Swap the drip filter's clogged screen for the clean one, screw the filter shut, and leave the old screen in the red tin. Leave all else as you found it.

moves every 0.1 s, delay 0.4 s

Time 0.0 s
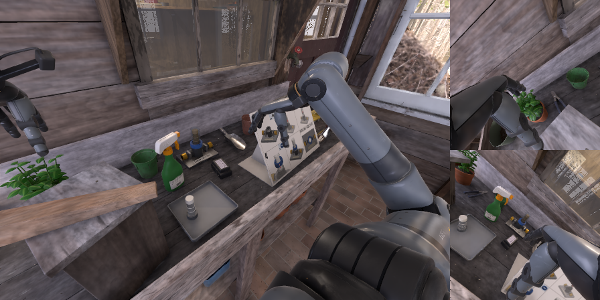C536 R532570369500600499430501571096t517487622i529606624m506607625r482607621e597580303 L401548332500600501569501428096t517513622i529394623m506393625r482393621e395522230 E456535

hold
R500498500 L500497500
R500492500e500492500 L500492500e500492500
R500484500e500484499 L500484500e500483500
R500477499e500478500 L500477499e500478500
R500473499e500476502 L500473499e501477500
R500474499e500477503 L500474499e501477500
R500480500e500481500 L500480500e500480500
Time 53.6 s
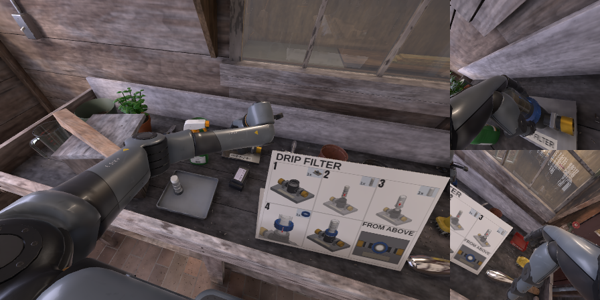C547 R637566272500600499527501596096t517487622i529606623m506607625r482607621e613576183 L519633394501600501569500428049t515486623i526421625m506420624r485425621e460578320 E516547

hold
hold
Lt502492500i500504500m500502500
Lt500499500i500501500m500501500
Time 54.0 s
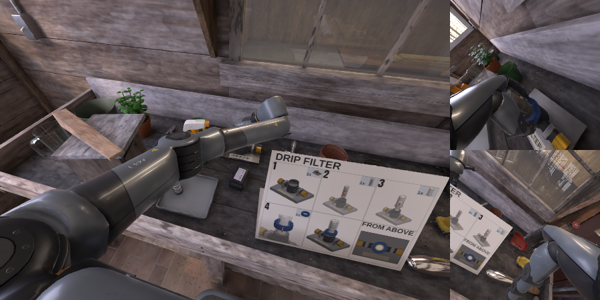C547 R637566272499600499527501596096t517487622i529606623m506607625r482607621e612576183 L519632394500600501585501448049t515485623i526421625m506419625r485425621e475575318 E516547

L500501500499501500500t500501500i500499500m500499500r500499500
Lt500501500i500498500m500498500r500498500
L500501499499502500500t500501500i500498500m500497500r500497500e494498502
L500501499499507500500t500502500i500497500m500497500r500496500e487502503
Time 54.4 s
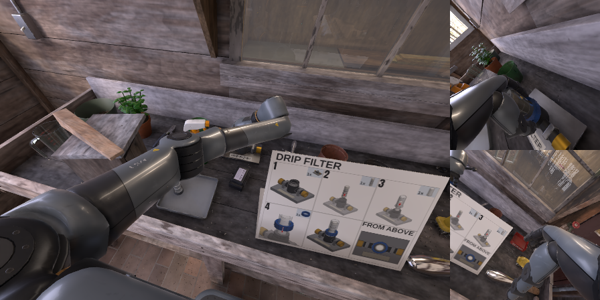C547 R638566272499600499527501596096t517487622i529606623m506607625r482607621e613576183 L520632394500600501585501448050t515486623i527420625m506419625r485425621e475575318 E516547

L499501500500524499500t501508500i501493500m500492500r499489500
L499500499500542499500t501510500i501491500m500492500r499486500
L497499499500551500500
L498499499500554500500t501504500m500498500
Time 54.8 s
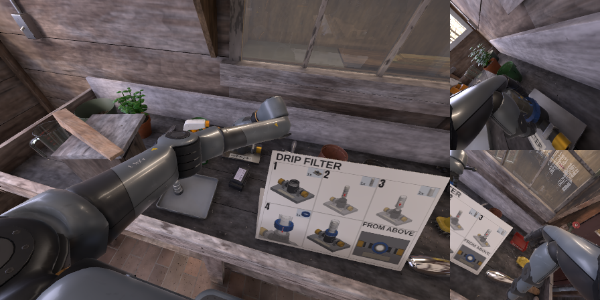C547 R638566272499600499527501596096t517487622i529606623m506607625r482607621e612576183 L520633393499600500582500443054t515488623i527418625m506417625r485423621e472575318 E516547

L499499499500555500500
L500499498500554499500
L499499499500554499500
L498499500500554499500
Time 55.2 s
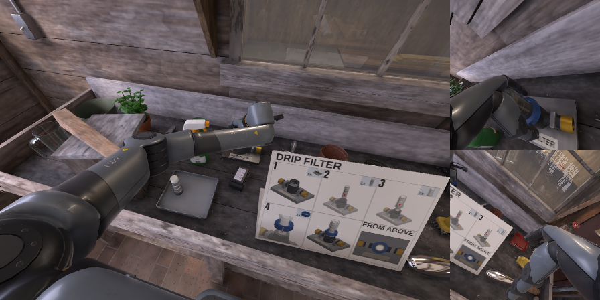C547 R638566272500600499527501596096t517487622i529606623m506607625r482607621e613576183 L520633393499600500516500401072t516498623i528409625m506409625r483409621e448578321 E516547

L498499501500549499500e486480504
L499499502500543499500
L499499503500539499500
L500499502500538499500
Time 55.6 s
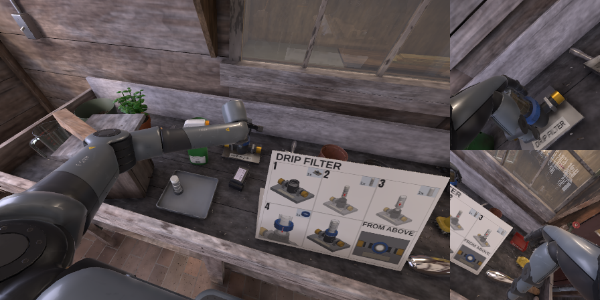C547 R638566272499600499527501596096t517487622i529606623m506607625r482607621e613576183 L519633393499600499448499414073t517498623i528409625m506409625r483409621e432574321 E516547

L501499502500538499500
L501499501500533499500
L501499500500519499500
hold
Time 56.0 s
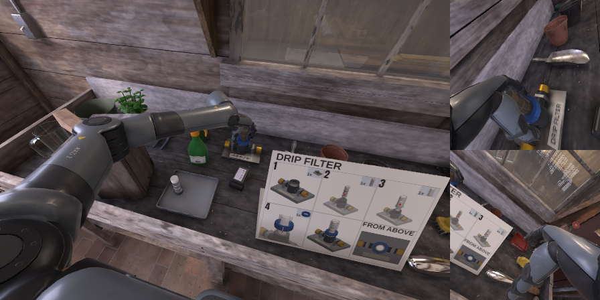C547 R638566272500600499527501596096t517487622i529606623m506607625r482607621e613576183 L518633393499600500408499460073t517498623i528409625m506409625r483409621e434568323 E516547

hold
hold
hold
Lt500498500i500501500m500501500
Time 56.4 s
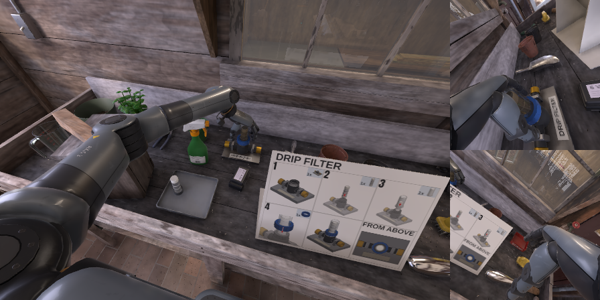C547 R638566272499600499527501596096t517487622i529606623m506607625r482607621e612576183 L519633393501600500400501490073t517498623i528409625m506409625r483409621e442569324 E516547

Lt500492500i499507500m500507500r501506500
Lt500487500i499512500m500512500r501511500
Lt500488500i499512500m500512500r501511500
Lt500499500i500501500m500501500
Lt500499500i500501500m500498500r500503500
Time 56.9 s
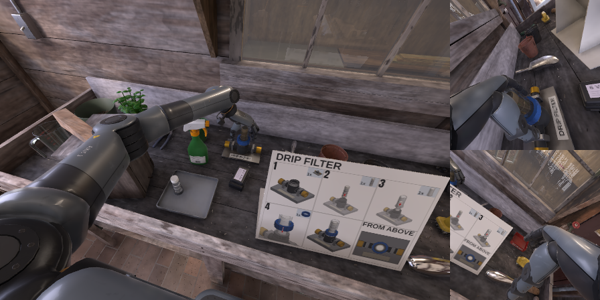C547 R638566272500600499527501596096t517487622i529606623m506607625r482607621e613576183 L519633394500600500401500490071t517497623i528410625m506410625r483409621e442569324 E516547

Lt501493499i500504499m500500499
Lt501488499i499507500m500503499
hold
L499499500500489501500t501487498i499511499m500506499r500505500
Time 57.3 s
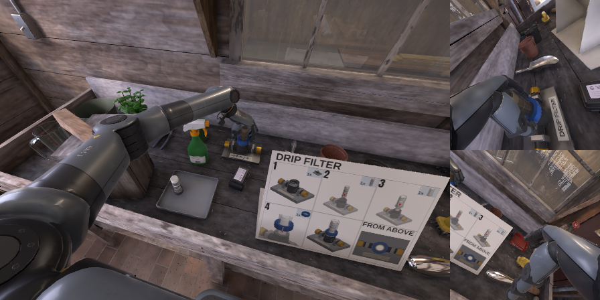C547 R638566272499600499527501596096t517487622i529606623m506607625r482607621e613576183 L519633394500600500401500490053t517487624i527418625m506418625r485421621e442569324 E516547

L499499500500473501500
L499500499500465500500i499511499
L500499498500463499500m500505500
L500499498500463499500e487507495
L501500498500460499500
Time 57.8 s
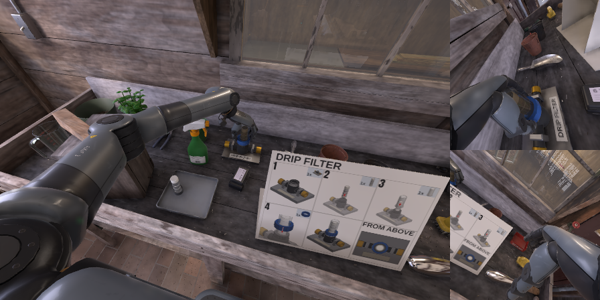C547 R638566272499600499527501596096t517487622i529606623m506607625r482607621e612576183 L519633394499600500404499471048t517484623i527419625m506420624r485425621e436568323 E516547

L501500499500456500500
L501500499500452500500
L501500499500452500500e525513501
L501500500499452500500
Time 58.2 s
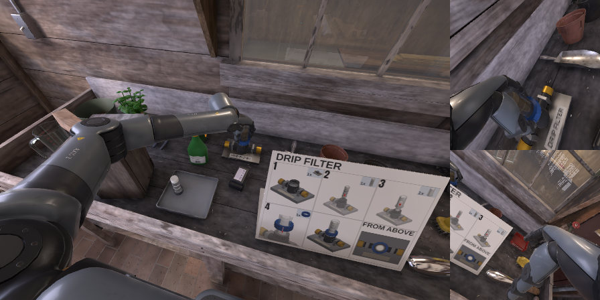C547 R638566272499600499527501596096t517487622i529606623m506607625r482607621e613576183 L519633393500600500435500424048t516484623i527419625m506420625r485426621e431571321 E516547

L501500500499452501500
L501500500499452501500
L501501500499452501500e553501498
L501501501499453501500t503486499m500504499
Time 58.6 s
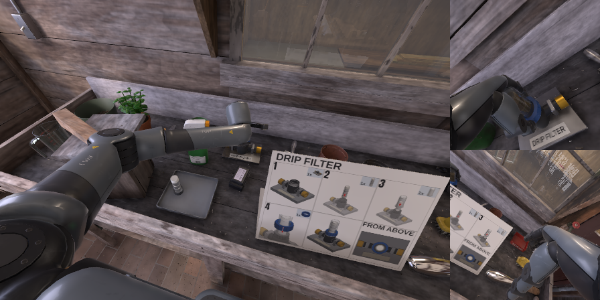C547 R638566272500600499527501596096t517487622i529606623m506607625r482607621e613576183 L519633393501600500500500400048t516484623i527420625m506420625r485426621e440577321 E516547

L500501501499453501500
L500501500499466501500e551488492
L501501499499484501500t505484498i499508499m500502500
L500501500
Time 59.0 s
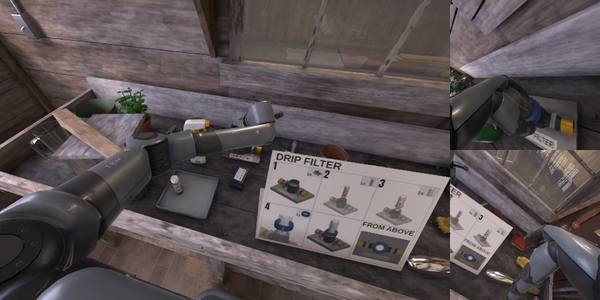C547 R638566272500600499527501596096t517487622i529606623m506607625r482607621e613576183 L519632394501600500572500430048t515486623i526421625m506421624r485426621e461578320 E516547

hold
Lt504486498m500504499
Lt502493500i500504500m500502500
Lt499500500i500499500m500499500
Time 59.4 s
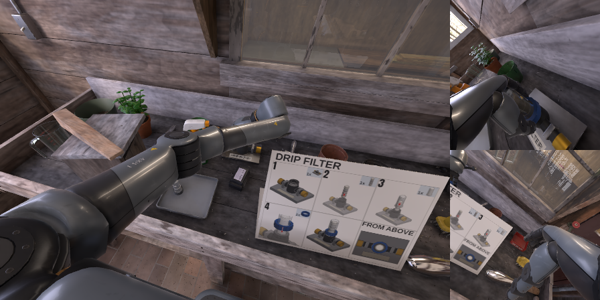C547 R638566272499600499527501596096t517487622i529606623m506607625r482607621e613576183 L519632394500600500586500448048t516485623i527420625m506421625r485426621e474575318 E516547

L500501500499501500500t500501500r500499500
Lt500501500i500498500m500498500r500498500
L500501500500502500500t500502500i500498500m500497500r500497500
L500501500500503500500t500503500i500497500m500496500r500496500
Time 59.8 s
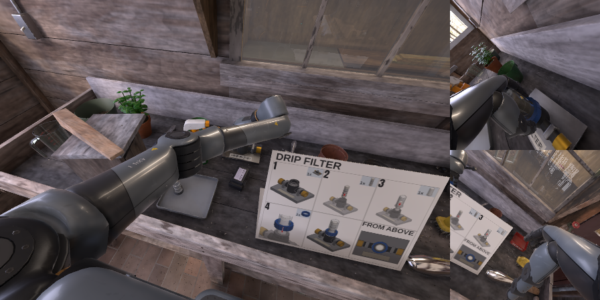C547 R638566272500600499527501596096t517487622i529606623m506607625r482607621e613576183 L519632394500600500585500448051t515487624i527419625m506420625r485426621e474575318 E516547

L499501499500516500500t501509500i501492500m500492500r499487500e478511504
L500500499500536500500t501510500i501492500m500492500r499486500
L498499500500549500500t501507500
L497499499500554500500
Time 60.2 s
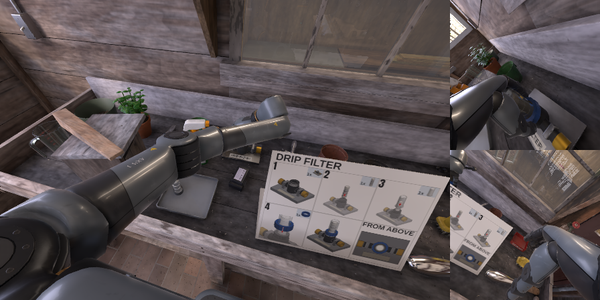C547 R638566272499600499527501596096t517487622i529606623m506607625r482607621e613576183 L519632394500600500584500446055t515488624i527417625m506417625r485423621e473575318 E516547

L498499498500554499500e443497502
L500499499500554499500
L500499499500555500500
L500500500500555499500e469483501
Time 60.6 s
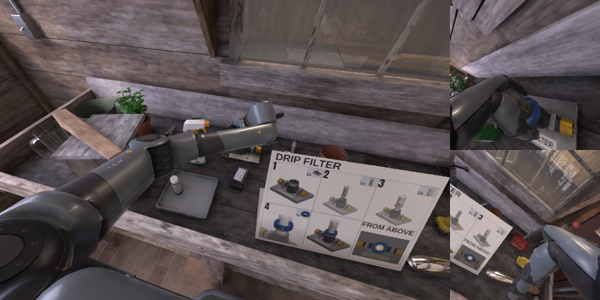C547 R638566272499600499527501596096t517487622i529606623m506607625r482607621e613576183 L519632393499600500534500406072t516497624i528409625m506409625r484409621e450580320 E516547

L499499501500551498500
L498498502501545499500
L499499502501541499500
L500499502500539500500
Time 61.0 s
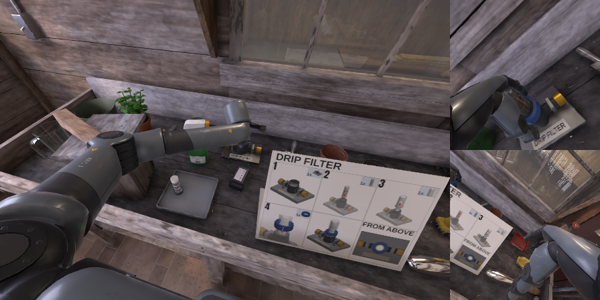C547 R638566272499600499527501596096t517487622i529606623m506607625r482607621e613576183 L519633393499600499455499411072t516498624i528409625m506409625r483409621e433575321 E516547

L501498502500538500500
L501499501499536499500
L501500500499524499500
hold
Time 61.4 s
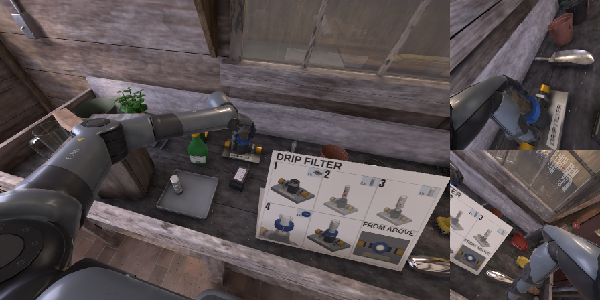C547 R638566272500600499527501596096t517487622i529606623m506607625r482607621e613576183 L518633393499600501407499462072t516498624i528409625m506409625r483409621e433568323 E516547

hold
L500499500500500500500
L500499500
hold
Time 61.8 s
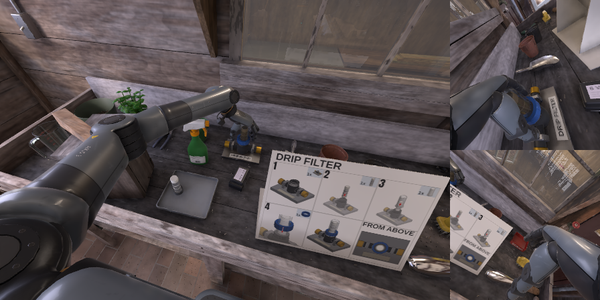C547 R638566272499600499527501596096t517487622i529606623m506607625r482607621e613576183 L519632393500600500401500490072t516498624i528409625m506409625r483409621e441569324 E516547

Lt501498500i500502500m500502500r500501500
Lt501492500i499507500m500508500r501507500
Lt500488500i499511500m500512500r501511500
Lt500488500i499511500m500512500r501511500
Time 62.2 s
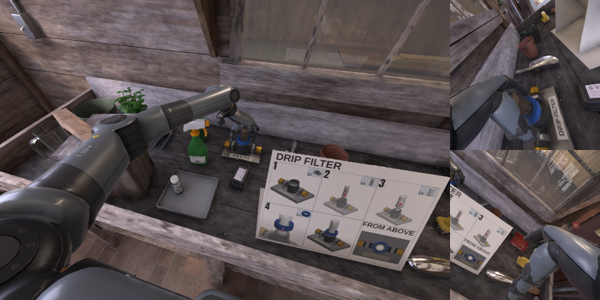C547 R638566272500600499527501596096t517487622i529606623m506607625r482607621e613576183 L519632393500600500401500490072t516498624i528409625m506409625r483409621e442569324 E516547

Lt500491500i499506500m500505500r501506500
Lt500498500i500499500m500499500r500505500
Lt500498500i500502500m500501500r500504499
Lt501492499i500506499m500504499
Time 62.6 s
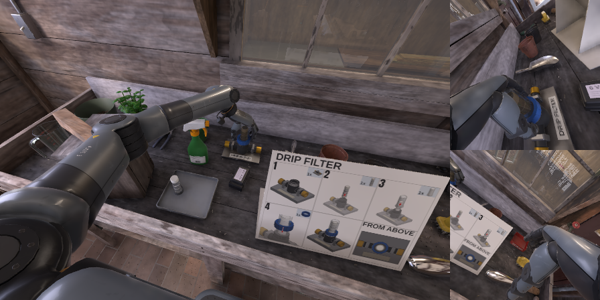C547 R638566272499600499527501596096t517487622i529606623m506607625r482607621e613576183 L519632393500600500401500490052t517487624i527419625m506419625r484419621e442569324 E516547

R499500501 L499500500500498500500t501488498i499509499m500506499
R497500509500498500500 L499500500500486500500
R495499519500495500500 L499500500500471500500t501487498i499510499m500508499r500502500
R492499526500494500500 L499500499500464500500t501486498r500503500
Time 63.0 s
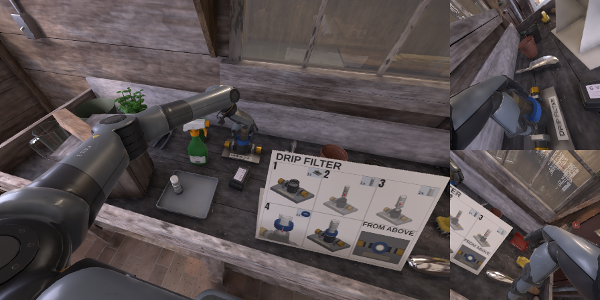C547 R638566272500600499527501596096t517487622i529606623m506607625r482607621e613576183 L519632393500600500401500490050t517486624i527419625m506419625r485425621e442569324 E516547

R490501532500494500500 L500500499500463499500e481502495
R489503536501494499500 L500500499499462499500
R489506540501493499500 L500500498499459500500
R488509545501492500500 L500500499500455500500
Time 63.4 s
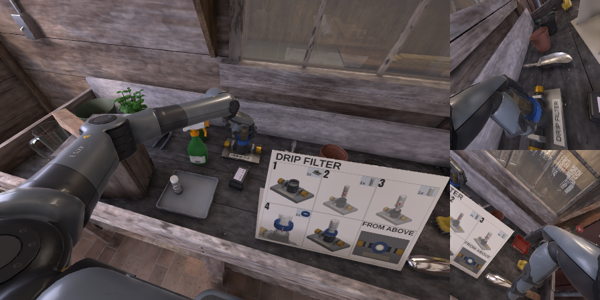C547 R636566279499600499521501598096t517487622i529606623m506607625r482607621e616572187 L519632394499600500410499456048t516485623i527420625m506420625r485427621e433568323 E516547

R487511548501492500500 L501500499500452500500
R486511548501493500500e511464523 L501500499500452500500
R485511547501493500500 L500501500500453501500
R485511547502492500500 L500501500499453501500
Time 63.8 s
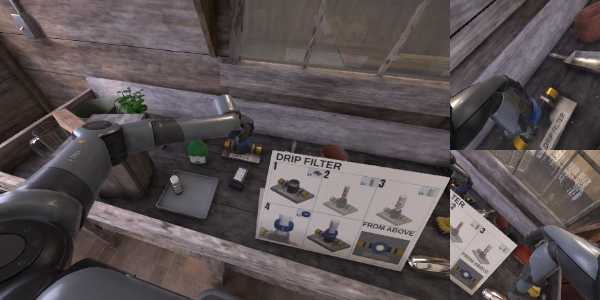C547 R631569296500600499511501599096t517487622i529606623m506607625r482607621e621563194 L519632393500600500452500412048t516485623i527420625m506420625r485428620e432573321 E516547

R489509538502493500500 L500501500499461501500
R494506528502496500500e500475520 L500501500500471501500
R495504522502497500500e505509521 L500501500500477501500e526498500
R494504523502497500500 L500501499499478501500t503486498
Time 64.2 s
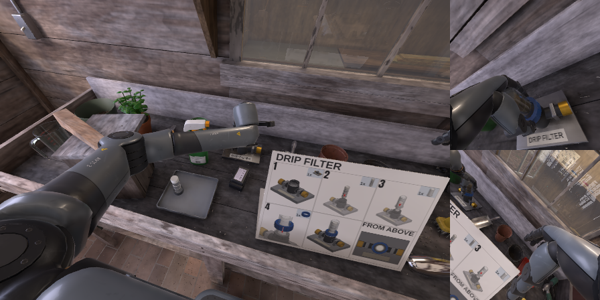C547 R625574317500600498499502600096t517487622i529606623m506607625r482607621e625545206 L519632393501600500521500402048t516485623i527420625m506421625r485428620e445579321 E516547

R493507530501496500500 L500501500499472501500
R490510539500494500500 L501502501499462500500
R487515544500493500500 L501502501499467500500e549487492
R487521544501492500500 L500502500499483501500
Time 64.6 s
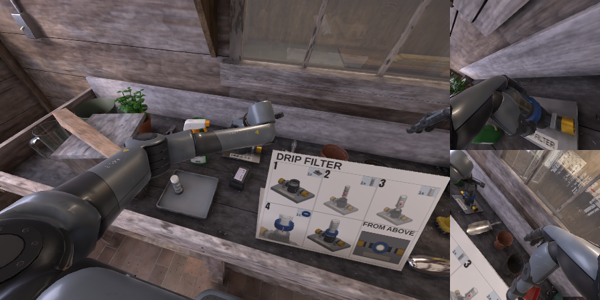C547 R622576327500600500494500600096t517487622i529606623m506607625r482607621e627544215 L519632393500600501556500417048t516485623i527421625m506421625r485428620e457578321 E516547

R488526539501492500500 L500501500
R490529533501492499500
R493528527501493499500
R495524521501493500500
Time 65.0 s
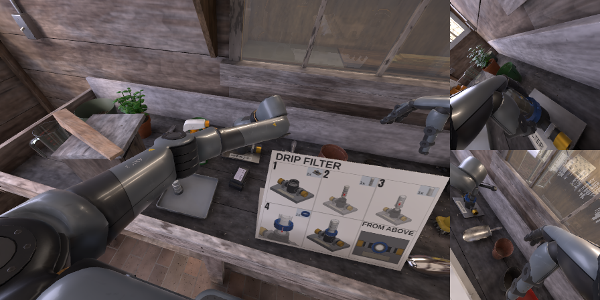C547 R617583345500600499484501599096t517487622i529606623m506607625r482607621e626557235 L519632393500600500585500448048t517486623i526421625m506421625r485428620e474575318 E516547

R497517513501494500500
R499508506
hold
hold
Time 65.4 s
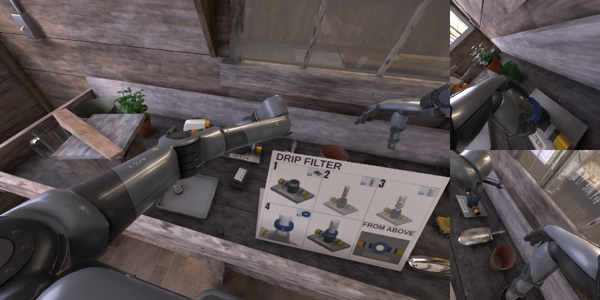C547 R614595358500600499471501596096t517487622i529606623m506607625r482607621e622564247 L519632393500600500586500448048t517486623i526421625m506422625r485428620e475575318 E516547

hold
hold
hold
R500500501
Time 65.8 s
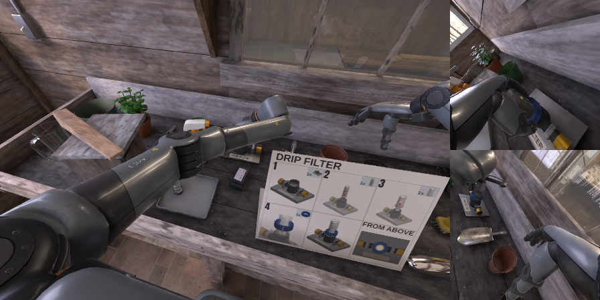C547 R614596358500600500470500595096t517487622i529606623m506607625r482607621e622565249 L519632393500600500586500448048t517486623i526421625m506422625r485428620e475575318 E516547

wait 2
R501500500
hold
Rt500502501i500498501m500497500r500497500 Lt501489499i500506499m500504499
Rt500508502i499492501m500492500r501492500 Lt500496500i500502500m500501500
Rt500511501i499489501m500488500r501488500 Lt500501500i500499500m500499500r500499500
Rt500511501i499489500m500488500r501488500 Lt500501500i500499500m500499500r500498500
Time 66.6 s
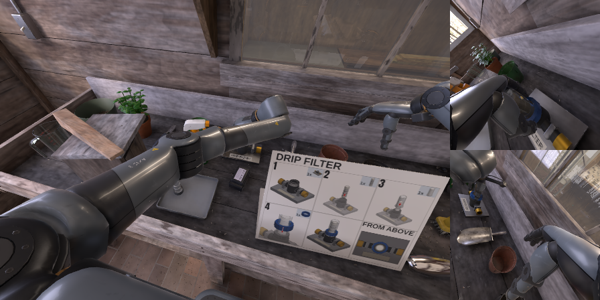C547 R614596359500600500470500595096t517487622i529606623m506607625r482607621e622565249 L519632393500600500585500448048t517486623i526421625m506422625r485428620e475575318 E516547

Rt500512500i499489500m500488500r501488500 Lt500502500i500498500m500498500r500497500
Rt500512500i499488500m500488500r501488500 Lt500502500i500498500m500498500r500497500
Rt500512500i499489500m500488500r501489500 Lt500506500i500495500m500494500r499493500
Rt500503500i500498500m500499500r500495500 Li500495500m500494500r499488500
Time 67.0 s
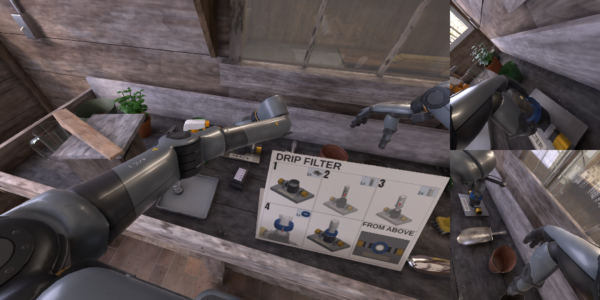C547 R614596359500600500470500595080t517498624i528594625m506595625r483595621e622565249 L519632393500600500585500448051t517487623i527419625m506420625r485427620e475575318 E516547

Rt500507500i500496500m500498500r500497500
Rt500502500i500498500m500498500
Rm500498500
Rt500507499i500494499m500495499
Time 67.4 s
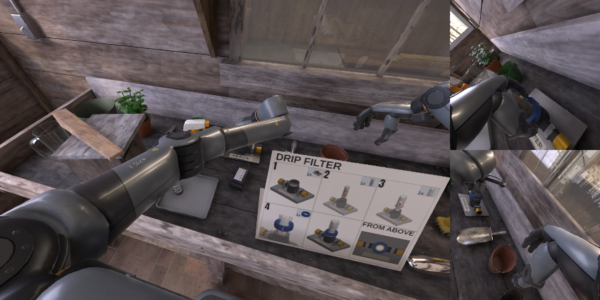C547 R614596359500600500470500595056t517510624i527583625m506584625r484582621e621565249 L519632393500600500585500448062t517493623i527414625m506414625r484417621e475575317 E516547

Rt500501500i500499500m500499500
Rt500499500i500501500m500499500 L500499500
L499497500
L499490500
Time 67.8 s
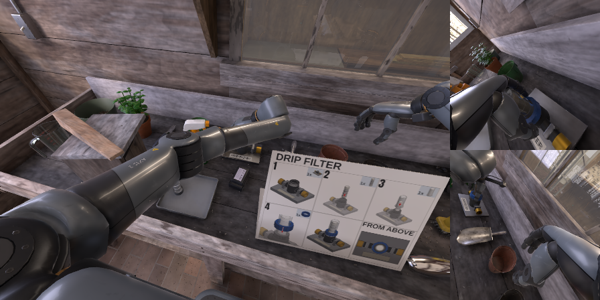C547 R614596359500600500470500595049t517514624i526579625m506581624r484581621e621565249 L519632393500600500585500448064t517494623i527413625m506413625r484413621e475575317 E516547

L499484500
L499481500
L499482501
L500487501
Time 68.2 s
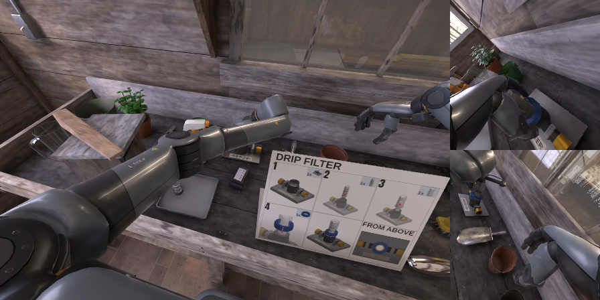C547 R614596359500600500470500595050t517514624i527580625m506580624r484581621e621565249 L519630393500600500585500448064t517494623i527413625m506413625r484413621e474574318 E516547

L500494500
hold
hold
hold
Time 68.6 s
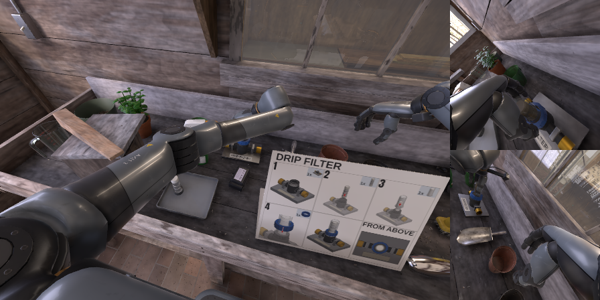C547 R614596359500600500470500595050t517514624i527580625m506580624r484581621e622565249 L519623394500600500585500448064t517494623i527413625m506413625r484413621e473572319 E516547

hold
R499500500
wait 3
Lt500492500i499506500m500506500r501506500
R500499499 Lt500487500i499511500m500511500r501512500
Lt500487500i499512500m500512500r501512500
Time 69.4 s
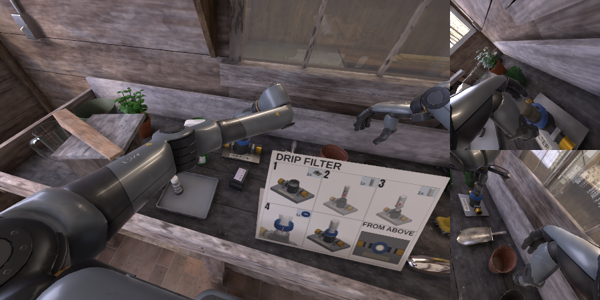C547 R614596359500600500470500595050t517514624i527580625m506580624r484581621e621565249 L519623394500600500585500448064t517494623i527413625m506413625r484413621e472572319 E516547

Lt500489500i499512500m500513500r501512500
Lt500491500i499511500m500511500r501510500
Lt500492500i500505500m500506500r500504500
Lt501500499i500501499m500500499r500505500
Lt501493498i500504498m500501498
